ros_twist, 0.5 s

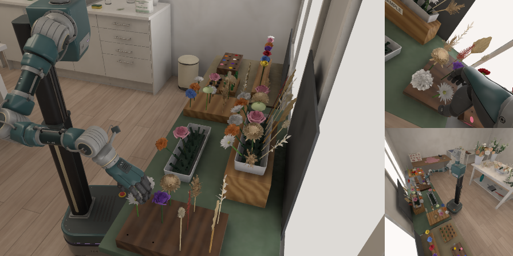R 377 -541 168, 1 2 -100, 96 -28 0, 70, tips 15 5 124, 21 89 125, 4 89 125, -12 90 122, -27 91 109. Base. Camera 546 -1186 893, 2 81 -59, 100 0 3

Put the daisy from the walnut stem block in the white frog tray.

twist: {linear: {x: 0.001, y: -0.003, z: -0.069}, angular: {x: 0.00, y: 0.00, z: 0.00}}
gripper: {position: 0.074}
thumb: {thumb_x: 0.000, thumb_y: 0.000, thumb_z: 0.000}
index: {index_x: 0.000, index_y: 0.000, index_z: 0.000}
middle: {middle_x: 0.000, middle_y: 0.000, middle_z: 0.000}
ring: {ring_x: 0.000, ring_y: 0.000, ring_z: 0.000}
little: {little_x: 0.000, little_y: 0.000, little_z: 0.000}
cmd_vel: {linear: {x: 0.000, y: 0.000}, angular: {z: 0.000}}
